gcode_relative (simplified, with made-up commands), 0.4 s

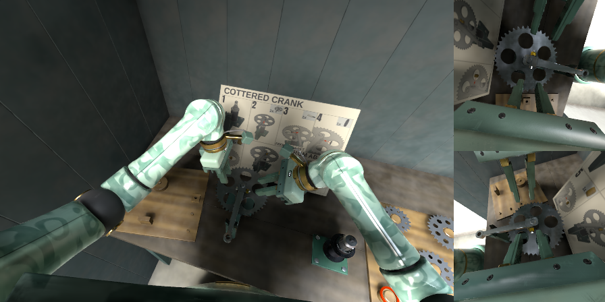R 396 -67 167, 14 68 -72, 98 -20 -1, 29. L 424 38 168, -13 -23 -96, -97 21 9, 24. Base. Head 5 52. Camera 106 7 691, 61 5 -79, 9 -100 0

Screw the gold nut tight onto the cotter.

M2
